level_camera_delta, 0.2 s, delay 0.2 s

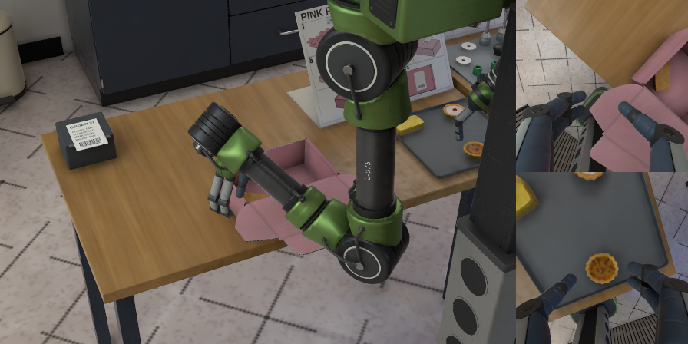R 518 1146 1603, -1 99 10, 100 0 9, 72, tips 0 -45 146, 12 44 147, -12 44 147. L -68 1050 1249, -6 100 3, 49 0 87, 45, tips 0 32 145, 12 -30 146, -12 -30 146. Base. Camera 2009, -1 62 79, 100 1 0

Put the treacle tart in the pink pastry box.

R501523500500501500501t500499500i500501500m500501500 L500500500500500500501t500500500i500500500m500500500 B500500500
